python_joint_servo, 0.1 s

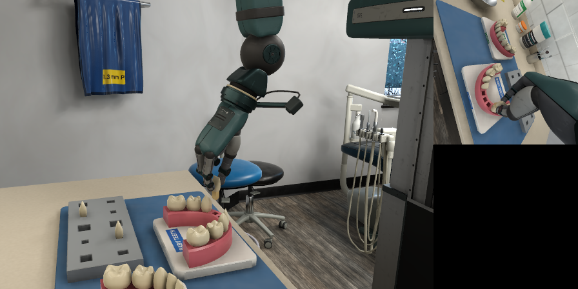R joints 0 59 128 -36 -31, 446 -4 1015, -6 -31 -95, 89 42 -20, 1, tips 15 35 125, 16 59 125, 6 44 63. Torso joints 971. Base. Camera 660 630 1248, -31 -92 -24, -95 32 1
arm.servo_j([-0.001, 1.036, 2.226, -0.623, -0.549])
arm.gripper.move(0.001)
arm.move_thumb(0.015, 0.035, 0.125)
arm.move_index(0.016, 0.059, 0.125)
arm.move_middle(0.006, 0.044, 0.063)
torso.move(0.971)
base.move(0.000, 0.000, 0.000)

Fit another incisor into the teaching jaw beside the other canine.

arm.servo_j([-0.001, 1.084, 2.197, -0.642, -0.549])
arm.gripper.move(0.000)
arm.move_thumb(0.016, 0.046, 0.121)
arm.move_index(0.017, 0.049, 0.122)
